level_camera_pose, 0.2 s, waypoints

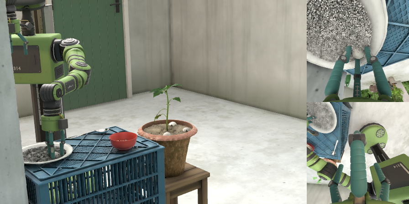R -590 287 1919, 0 100 0, -99 0 14, 102. L -391 621 1649, 0 99 -11, 89 5 44, 38. Camera 1262, -1 26 97, 100 4 0
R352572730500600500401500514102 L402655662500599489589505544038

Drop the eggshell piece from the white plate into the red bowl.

L403653662500599489589505544035
